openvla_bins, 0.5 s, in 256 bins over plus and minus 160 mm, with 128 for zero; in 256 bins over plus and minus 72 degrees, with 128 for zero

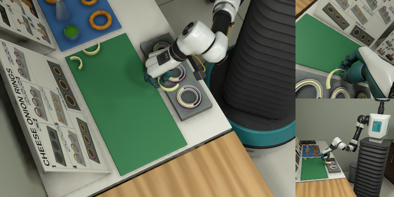R 34 -50 1336, 0 42 91, -97 21 -10, 0, tips 15 39 124, 24 53 126, 7 54 125, -10 42 56, -22 41 51. Base. Camera 2065, 1 -42 -91

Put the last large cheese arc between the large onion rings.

156 135 125 128 97 62 0 128 128 128 128 128 128 128 128 128 128 128 128 128 128 128 128 128 128
